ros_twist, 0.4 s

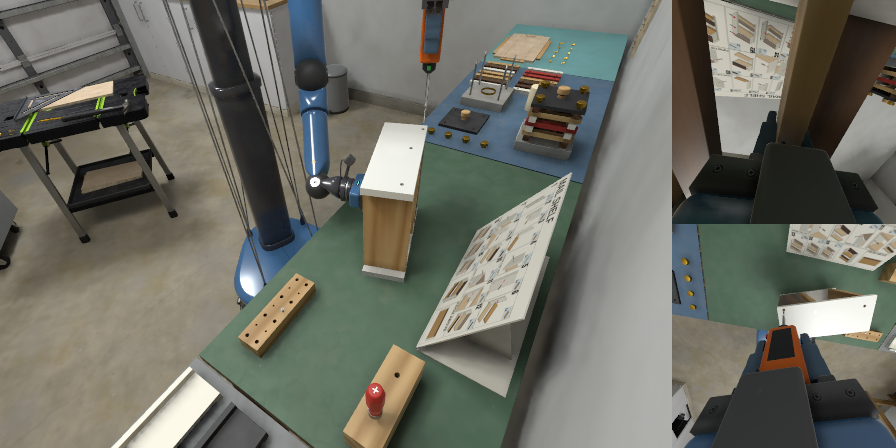R 535 288 1299, 1 2 -100, 74 -68 -1, 46. L 571 196 949, 72 70 1, -70 72 0, 22. Base. Camera 1136 -266 1557, -64 31 -70, 49 87 -7

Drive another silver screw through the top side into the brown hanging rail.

right_twist: {linear: {x: -0.002, y: -0.002, z: -0.015}, angular: {x: 0.00, y: 0.00, z: 0.00}}
right_gripper: {position: 0.037}
left_twist: {linear: {x: 0.000, y: 0.000, z: 0.000}, angular: {x: 0.00, y: 0.00, z: 0.00}}
left_gripper: {position: 0.000}
cmd_vel: {linear: {x: 0.000, y: 0.000}, angular: {z: 0.000}}
